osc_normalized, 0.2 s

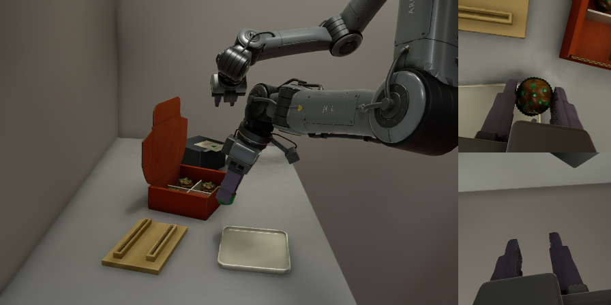R 500 -305 194, 33 -71 -62, 89 46 -6, 34. L 339 134 96, 34 2 -94, 5 -100 0, 41. Base. Camera 71 1015 475, 28 -91 -30, -95 -31 6

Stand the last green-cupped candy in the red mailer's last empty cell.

[0.000, 0.000, 0.000, 0.000, 0.000, 0.000, 0.27, 0.197, -0.185, -0.001, 0.002, 0.000, -0.023, 0.19, 0.000, 0.000, 0.000]
